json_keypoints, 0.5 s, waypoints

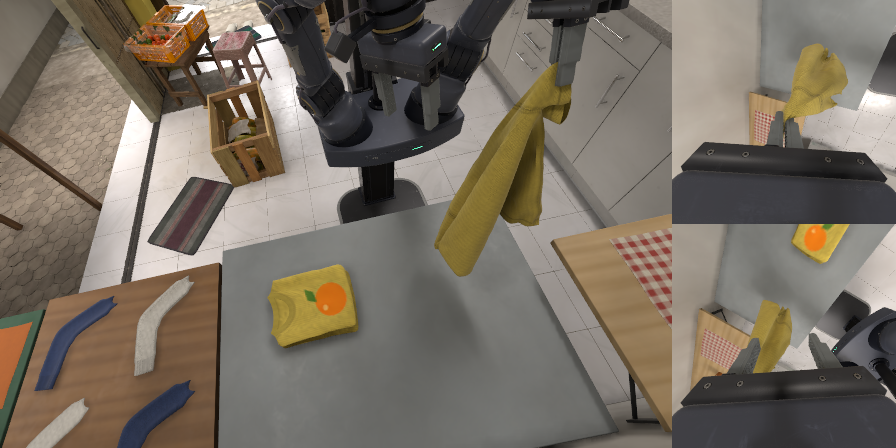R 493 -97 572, 14 13 -98, -83 -52 -19, 70. L 521 113 595, 43 0 -90, -90 -1 -43, 2. Base. Camera 866 -241 911, -53 -1 -85, 20 97 -14
{"right": {"points": [475.8, -112.6, 690.0, 530.2, -73.4, 580.8, 455.2, -120.0, 563.7]}, "left": {"points": [469.9, 113.1, 703.7, 510.9, 113.0, 590.4, 531.3, 113.2, 600.0]}, "base": [0.0, 0.0, 0.000]}

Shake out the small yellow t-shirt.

{"right": {"points": [474.0, -191.6, 660.0, 512.3, -117.2, 563.0, 453.7, -179.0, 534.1]}, "left": {"points": [471.1, 107.8, 705.1, 513.4, 107.7, 592.4, 531.5, 107.9, 601.0]}}
